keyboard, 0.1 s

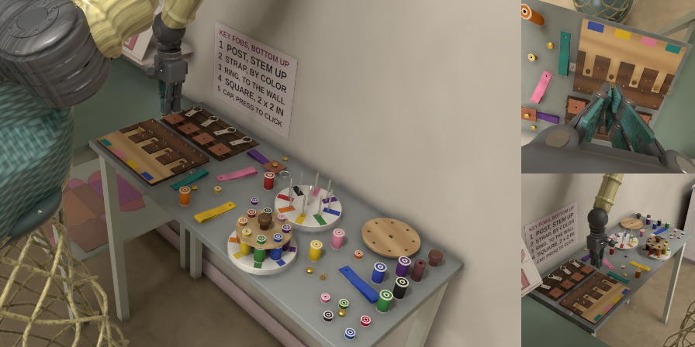R -201 744 1376, 0 100 -1, -65 1 76, 4. Base. Camera 905, 4 57 82, 100 -7 0

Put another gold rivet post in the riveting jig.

> a13 f14 w17 q1 l1 x4
